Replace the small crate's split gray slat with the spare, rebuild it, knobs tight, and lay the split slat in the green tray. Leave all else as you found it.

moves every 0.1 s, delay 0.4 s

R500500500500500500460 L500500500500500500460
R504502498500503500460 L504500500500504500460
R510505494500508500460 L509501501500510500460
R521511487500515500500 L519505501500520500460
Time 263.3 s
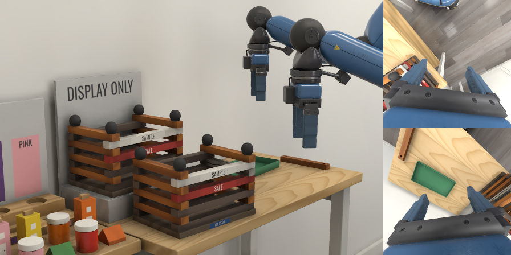C512 R552569699500600500504500400094e627535695 L564576575500600500504500400094e640540581

R533517481500522500500 L530508501500530500470
R540519476500527500466 L537510501500535500500
R543517474500529500500 L540511502500536500500
R544514474500529500500 L540510502500537500500
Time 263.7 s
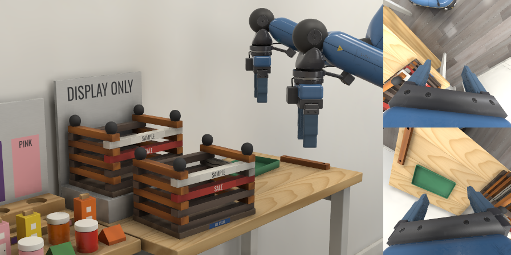C512 R554571698500600500495500400087e629537695 L566576576500600500492500400068e642541581

R543513475499528500500 L539509502500538500500
R542511475499528500500 L538507502500538500500
R542508474500529499500 L538505502500537499500
R543506474500529499500 L539503502500537499500
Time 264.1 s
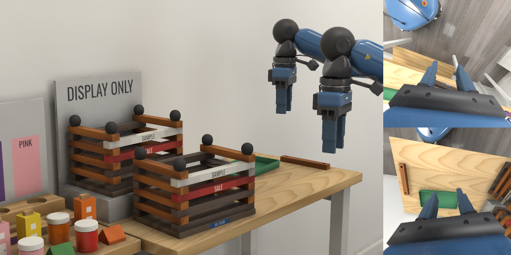C512 R572579687500600501455500411046e645544691 L583581576500600500443500418046e656547583

R543504474499529500500 L540502502500537500500
R543502474499529500500 L539501502500537500500
R543501474500529499500 L539500502500538500500
R543501475500529499500 L539500502500538500500
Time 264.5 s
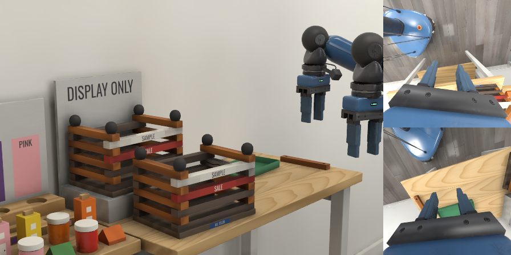C512 R591583676500600501422500438046e663549690 L600584577500600500407500462046e673550584

R542500474499529500500 L539500502500537499500
R540500475499529500500 L537500502500537499500
R537500477499528499500 L534500502500537500500
R532500480499527499500 L529500501500536500500
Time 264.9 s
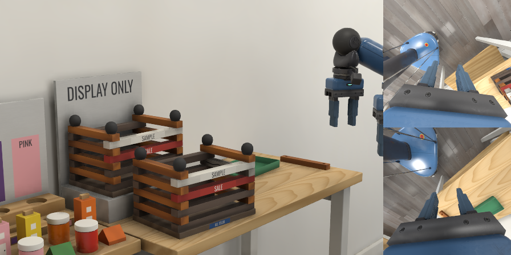C512 R610584664500600501403500477046e678550693 L617584578499600500402499519046e691550586

R526500484500526500500 L523500501500533500500
R518500489500521500500 L517501501500526500500
R510500492499513499500 L510501500500517500500
R505500496499507499500 L505500500500509499500
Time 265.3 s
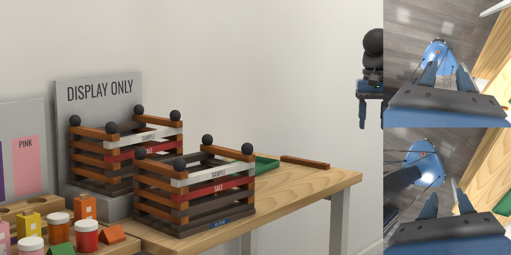C512 R627584654500600500402500520046e687549700 L633584579500600500427500568046e708546588

L502500500500504499500
L500500500500501500500
hold
hold
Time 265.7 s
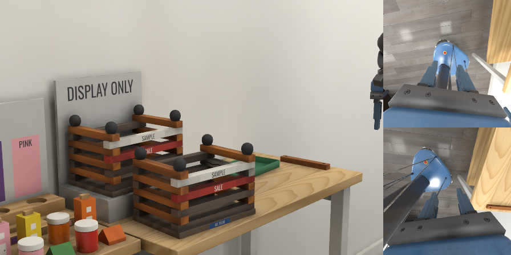C512 R635584650500600500411500545046e689549704 L640584579500600500454500589046e717543589

B501502498
B505507492
R499500499 B511514484
B517521476
B522527469
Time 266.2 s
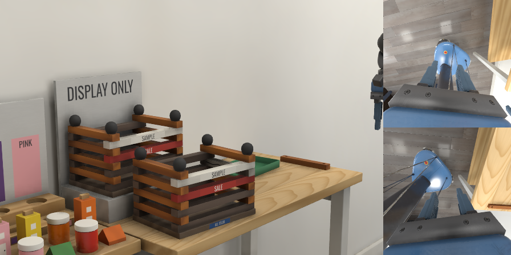C512 R635584650500600500411500546046e689549704 L640584579500600500456500590046e717543589

B526533462
B530538455
B534542450
R500500500 B538545445
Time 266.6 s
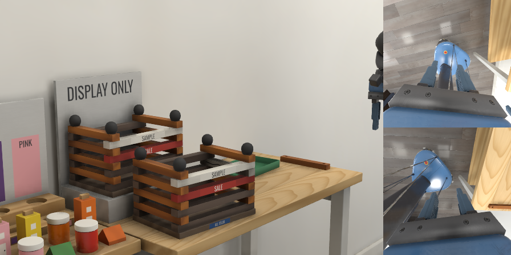C512 R632584648500600499414500550046e687549698 L634584577500600500460500592046e711543583

B541548442
B542550439
B543551437
B544552436
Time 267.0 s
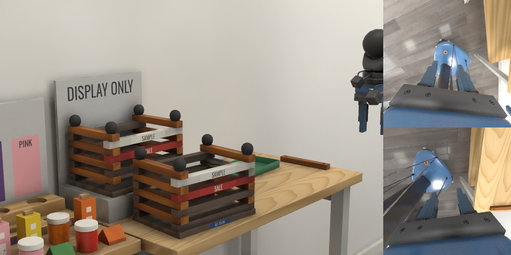C512 R622584640500600500420500560046e683549683 L616584570500600500471500596046e690543565

B545552437
B543551438
B541549440
B539547443
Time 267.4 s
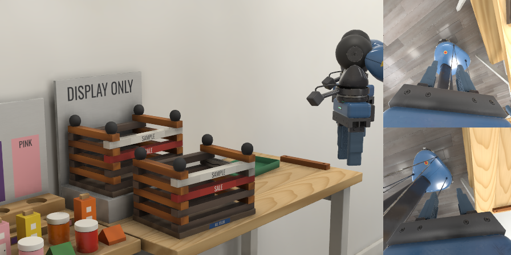C512 R603584632500600500434500575046e673549663 L583584564500600500491500600046e658543546

B536544448
B533540452
L501499501 B528534458
B523529465
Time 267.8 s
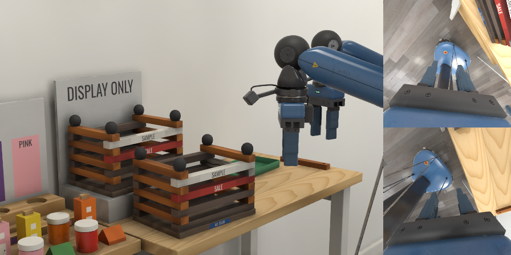C512 R584584628500600500450500586046e658549645 L551584565500600500510500599046e622543533

B518524472
B514518479
B509511487
hold
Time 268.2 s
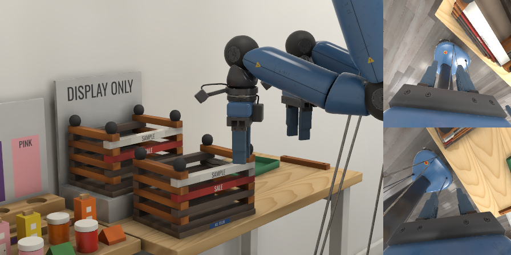C512 R568584627500600500463500593046e645549633 L527584570501600500525500597046e592543528

hold
hold
hold
hold
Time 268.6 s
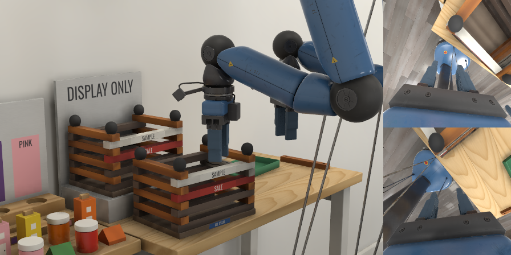C512 R562584628500600500469500595046e639549629 L516584574501600500532500595046e579543527

hold
hold
hold
hold
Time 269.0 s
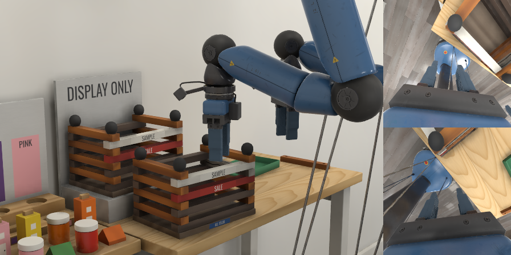C512 R563584628500600500469500595046e639549629 L517584574500600500532500595046e579543527

hold
R494499498 L494498502
R484498495 L484498505
R470499490 L471499509
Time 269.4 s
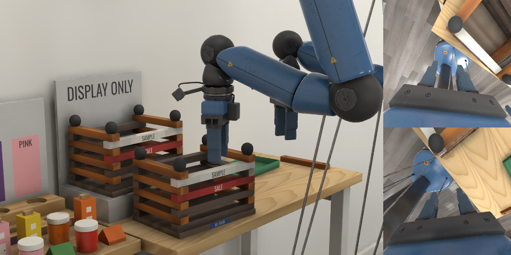C512 R562584628500600500469500595046e639549629 L516584574500600500532500595046e579543527

R460501487 L462500512
R459501487 L463500512
R464499489 L469499510
R473498491 L478499507
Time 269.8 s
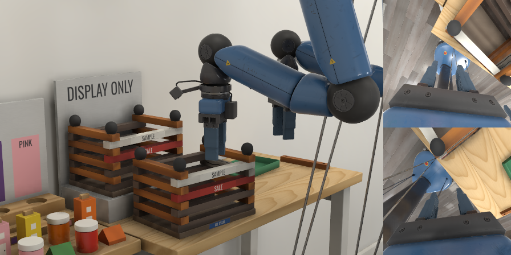C512 R559584627500600500469500595046e635549629 L514584575500600500532500595046e576544530

R482498493 L487499504
R490498495 L495499502
R495499498 L499499501
hold
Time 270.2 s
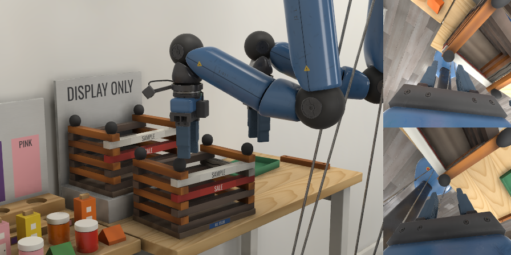C512 R542584621500600500469500595046e618550628 L498584580501600500532500595046e564549541

hold
hold
R500503500 L500503500
R501507499 L501507500
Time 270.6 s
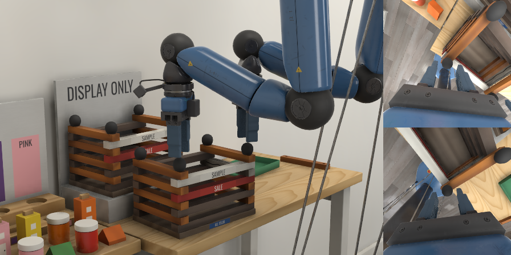C512 R537583619500600500469500595046e612550627 L495583581500600500532500595046e560549543

R501512499 L502512500
R500515500 L501515501
R500514501 L500513500
R500510500500500500460 L500510500500500500460
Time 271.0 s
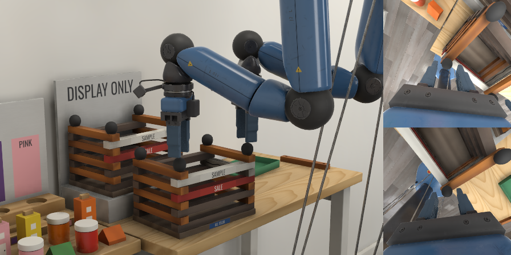C512 R536584619500600500469500595046e612550627 L494584581500600500532500595046e560549543

R500506500500500500460 L500506500500500500460
R500503500500500500460 L501503500500500500460
R501501500500500500461 L501501500500500500460
L501500501500500500471
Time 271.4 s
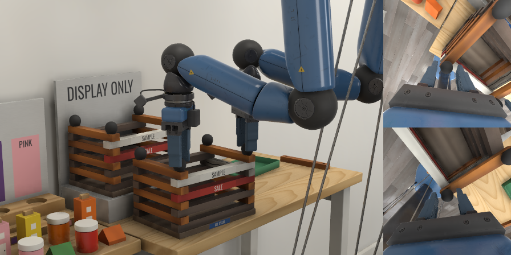C512 R536590619500600500469500595046e614550628 L495590582500600500532500595046e562549542

hold
hold
hold
hold
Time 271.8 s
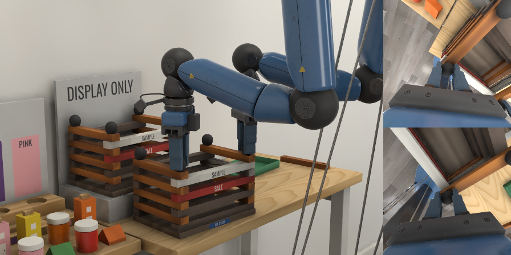C512 R536592619500600500469500595028e614550628 L495591581500600500532500595028e562549542

hold
R501500500500485500500 L501500501500485500500
R501500500500469500500 L501500501500469500500
R500500500500456500500 L501500501500456500500
R500500500500446500500 L501500501500446500500
R500500500500442500500 L501500501500441500500
R500500501500441500500 L501500501500441500500
